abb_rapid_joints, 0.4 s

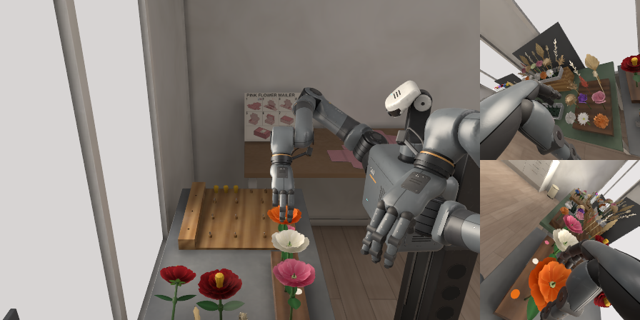R joints 104 72 -78 131 118 -48 -6, 420 16 251, 1 0 -100, 11 99 0, 83, tips 17 -3 124, 28 96 125, 6 96 125, -13 40 66. L joints 106 136 -58 103 -84 107 -155, 299 478 472, 1 0 -100, -82 -58 -1, 96, tips 17 13 122, 29 -106 123, 6 -107 125, -18 -107 121. Torso joints 584. Base. Camera 594 1067 910, -3 -91 -42, -100 4 -1
T_ROB_R: MoveAbsJ [103.8,71.7,-77.9,130.7,117.6,-48.1,-5.6], vmax, fine, tool0;
T_ROB_R: g_MoveTo 82.5;
T_ROB_R: Set_thumb [16.7,-2.9,123.7];
T_ROB_R: Set_index [28.1,96.2,124.8];
T_ROB_R: Set_middle [5.6,96.1,124.9];
T_ROB_R: Set_ring [-13.1,40.1,66.4];
T_ROB_L: MoveAbsJ [106.3,135.6,-57.8,103.4,-84.4,106.8,-154.8], vmax, fine, tool0;
T_ROB_L: g_MoveTo 96.0;
T_ROB_L: Set_thumb [16.9,12.6,122.0];
T_ROB_L: Set_index [29.1,-106.0,123.5];
T_ROB_L: Set_middle [5.6,-106.9,124.6];
T_ROB_L: Set_ring [-18.0,-107.0,121.0];
Set_torso [583.9];
Set_base [0.0,0.0,0.0];

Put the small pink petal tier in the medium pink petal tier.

T_ROB_R: MoveAbsJ [103.9,74.5,-73.5,129.6,123.7,-52.6,-9.8], vmax, fine, tool0;
T_ROB_R: g_MoveTo 74.4;
T_ROB_R: Set_thumb [16.7,-1.6,123.8];
T_ROB_R: Set_index [28.1,94.8,124.8];
T_ROB_R: Set_middle [5.6,94.9,124.8];
T_ROB_R: Set_ring [-13.2,40.0,66.5];
T_ROB_L: MoveAbsJ [106.3,135.6,-57.7,103.5,-84.4,106.9,-154.7], vmax, fine, tool0;
